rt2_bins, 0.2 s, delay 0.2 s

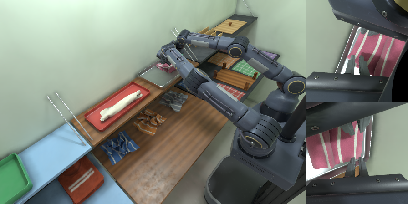R 782 -74 390, 57 -9 -81, 82 8 57, 9. L 780 9 390, 58 -38 -72, -82 -28 -50, 10. Base. Camera 44 778 1013, 56 -47 -69, -71 -70 -10

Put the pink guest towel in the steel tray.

0 112 129 129 131 140 127 154 112 129 129 132 139 122 154 128 128 128
